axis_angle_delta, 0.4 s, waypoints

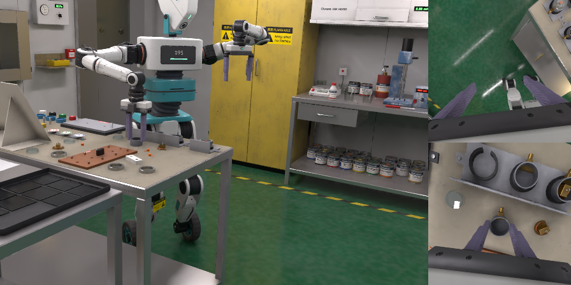R 474 -359 32, 0 0 -100, 79 62 0, 53. L 382 219 272, 0 0 -100, 0 -100 0, 128. Base. Camera 2217 -1032 512, -82 51 -25, 51 86 5

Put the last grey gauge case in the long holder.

right position: -0.5 0.3 5.1; rotation: -0.04 -0.08 -1.00 0.7; gripper: 4.4
left position: 0.0 0.0 0.0
base: 0.0 0.0 0.0
